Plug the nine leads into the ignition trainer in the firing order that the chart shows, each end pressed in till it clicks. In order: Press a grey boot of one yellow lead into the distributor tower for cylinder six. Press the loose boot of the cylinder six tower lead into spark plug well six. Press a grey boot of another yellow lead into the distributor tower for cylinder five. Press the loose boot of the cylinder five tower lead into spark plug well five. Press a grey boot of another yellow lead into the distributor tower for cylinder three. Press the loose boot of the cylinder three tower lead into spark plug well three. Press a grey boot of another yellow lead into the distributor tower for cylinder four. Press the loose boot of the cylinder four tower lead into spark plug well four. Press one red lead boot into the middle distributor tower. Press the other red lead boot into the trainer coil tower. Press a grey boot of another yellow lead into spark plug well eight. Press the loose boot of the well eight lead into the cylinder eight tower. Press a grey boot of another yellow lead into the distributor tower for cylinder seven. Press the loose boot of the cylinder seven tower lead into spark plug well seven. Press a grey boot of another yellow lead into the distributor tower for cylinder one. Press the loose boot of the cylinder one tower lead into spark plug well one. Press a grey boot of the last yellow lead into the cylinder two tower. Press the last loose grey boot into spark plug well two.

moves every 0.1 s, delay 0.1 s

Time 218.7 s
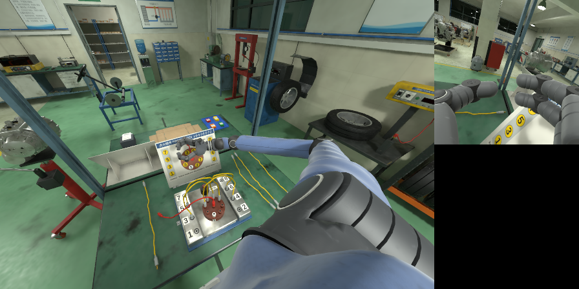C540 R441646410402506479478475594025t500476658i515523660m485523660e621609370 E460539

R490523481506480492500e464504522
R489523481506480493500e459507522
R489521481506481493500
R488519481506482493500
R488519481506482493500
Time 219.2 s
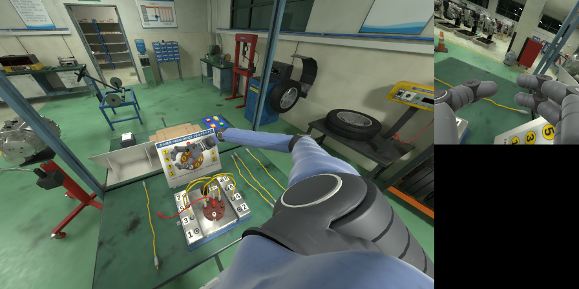C540 R436659400417520448444471578025t500476658i515523660m485523660e602611381 E460539

R487519480507482493500
R486519480508481493500
R486520479509481493500
R484521477510480492500
R481522474511478492500
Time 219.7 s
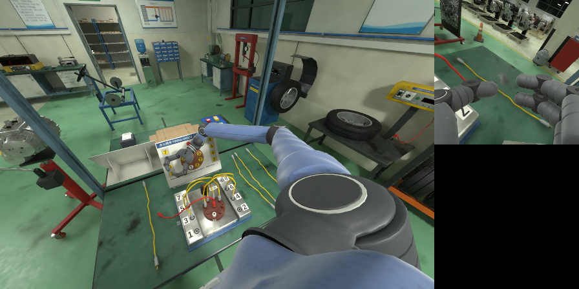C540 R429673388444539427417471548025t500476658i515523660m485523660e571604396 E460539

R478524472513476492500
R477526469514475492500
R475527466516473492500e407475508
R475527466517473493500e406472503
R476526467518473494500e408466498
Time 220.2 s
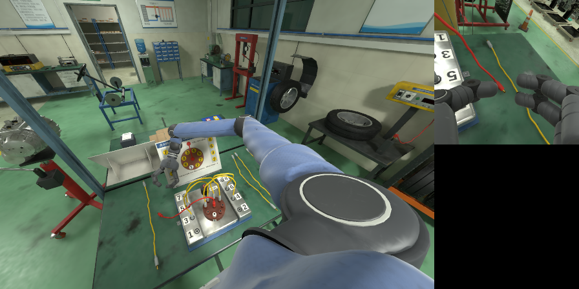C540 R419687374481560422403475505025t500476658i515523660m485523660e537597402 E460539

R478527468518473495500e411465491
R480529468520471497500e412473484
R483530471521470498500e419476478
R489529475520470500500e425467477
R496528482519471502500e436466477
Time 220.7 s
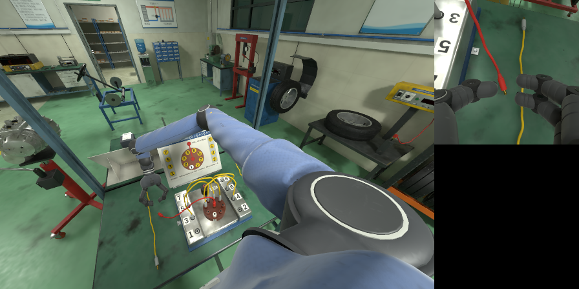C540 R410704360521582447415489449025t500476658i515523660m485523660e493581397 E460539

R503529487518473503500e454479479
R507529491514479503500e471496484
R507526493508489502500e488513491
R504518496e499519496
R502508497
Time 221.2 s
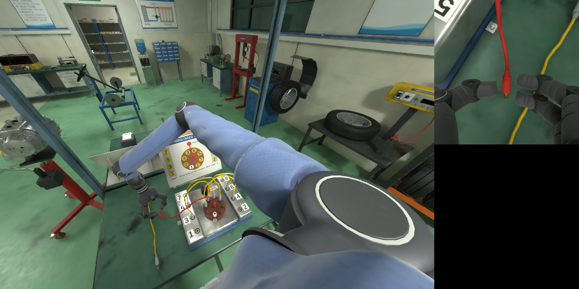C540 R412720356532592477439501421025t500476658i515523660m485523660e473574389 E460539

hold
hold
hold
R501503497501499501500
R502508496
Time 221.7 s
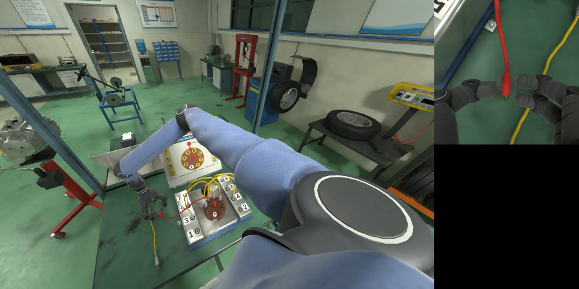C540 R412721355531592478439502421025t500476658i515523660m485523660e473576389 E460539

R504512495501499501500
R504512496
R504509496
R503506497
R501503498
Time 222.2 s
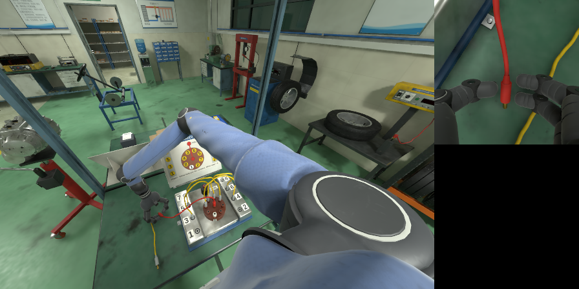C540 R414727354530593479440502420025t500476658i515523660m485523660e474580388 E460539

hold
R500499498
hold
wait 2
R500499500
R500499501
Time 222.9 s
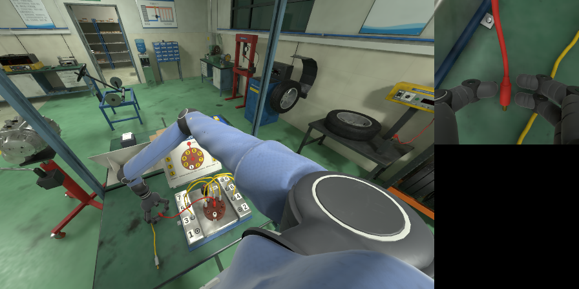C540 R414728354530593479440502420025t500476658i515523660m485523660e474581388 E460539

hold
hold
hold
Rt500504500i500495500m500495500
hold
Rt500504500i500495500m500495500
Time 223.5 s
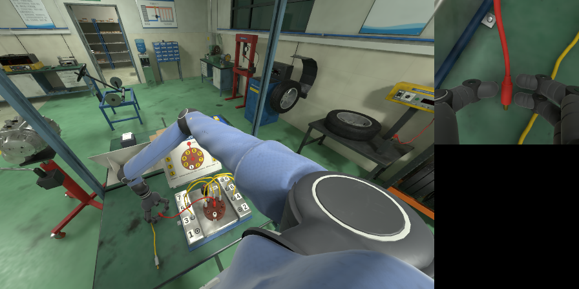C540 R414728354530593479440502420019t500479658i515520660m485520660e474581388 E460539

Rt500503500i500495500m500495500
Rt500503500i500495500m500495500
Rt500503500i500495500m500499500
Rt500498500i500495500m500501500
Rt500502498i500497498m500497498
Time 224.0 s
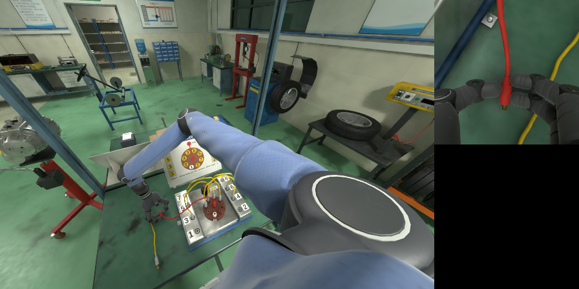C540 R414728354530593479440502420012t500481659i515514661m485517661e474581388 E460539

Rt500510494i500493495m500490495
Rt500517490i500489493m500486493
R500492498t500518489i500487492m500485492
R500481498t500517490i500486492m500485492
R501469499500503501500
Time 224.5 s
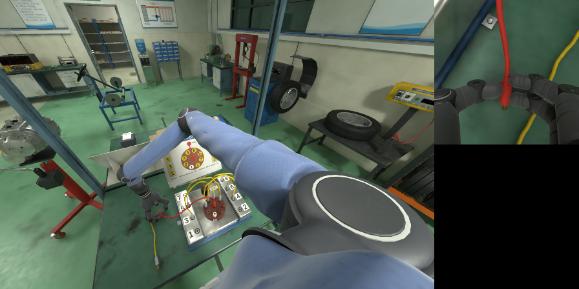C540 R414725354530593479440502420008t500483657i515512659m485515659e475579389 E460539

R502460500500509503500e525478517
R509459506498516504500t500517490e542480524
R520465514495521503500
R531473522492522502500
R539479527489522500500
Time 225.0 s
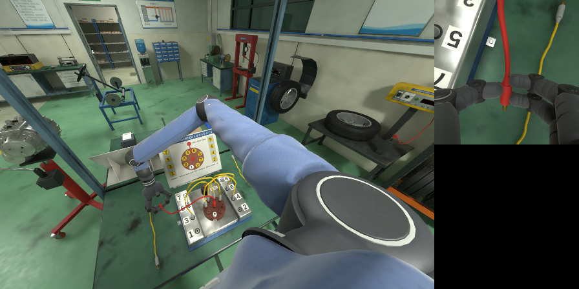C540 R422706360517593467419494441008t500484657i515512659m485515659e501570402 E460539

R541483529487522500500
R541484530485522500500e573505513
R539484530484521500500
R538484529483519500500
R537485528482518500500
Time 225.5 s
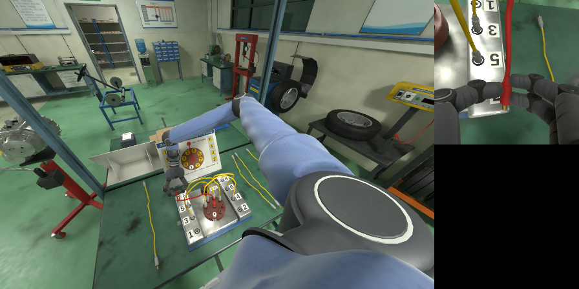C540 R441698374500582443404484476008t500484657i515512659m485515659e533572407 E460539

R536485528481518500500
R536487526480517500500e541509495
R539487524480516501500
R541488523480516501500
R543489521480516501500
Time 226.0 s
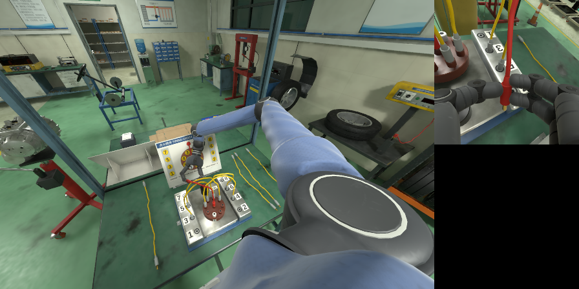C540 R463689389475555421403482518008t500484657i515512659m485515659e565577404 E460539

R544490520479516501500
R543490517480516502500
R538492513481516503500
R532496506481516503500e531517487
R519500499483515503500e532520485
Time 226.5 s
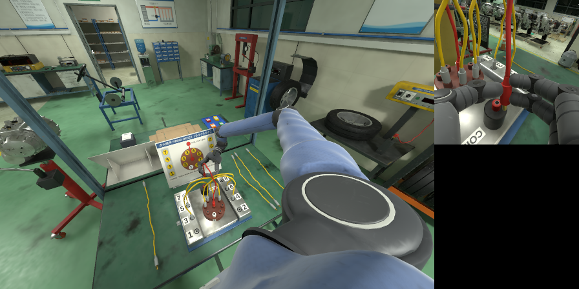C540 R483684398448524418414491551008t500484657i515512659m485515659e586585397 E460539

R504503492488511503500e525524485
R495506488492508503500e519526484
R491506488493508502500e519526484
R491506487494508502500e519525484
R490508485496505502500
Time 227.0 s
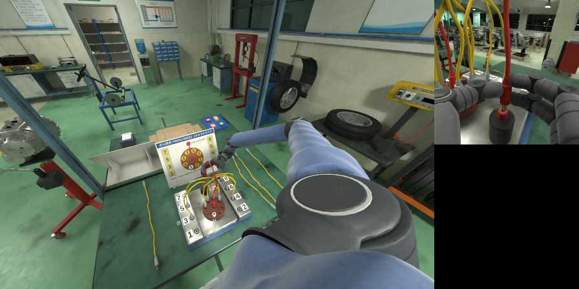C540 R482686394436510424423497564008t500484657i515512659m485515659e597594390 E460539

R489509485
R492507489
hold
hold
hold
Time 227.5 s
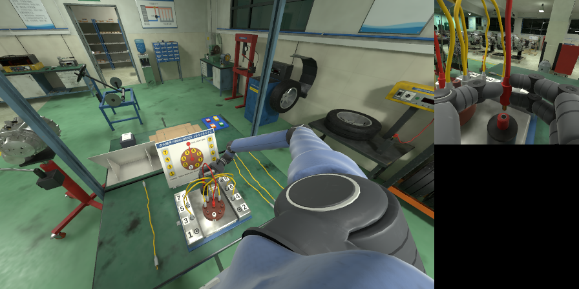C540 R478690390434507425425497566008t500484657i515512659m485515659e600601387 E460539

R499498498
hold
hold
R500502499501501498500
R500506499502501497500
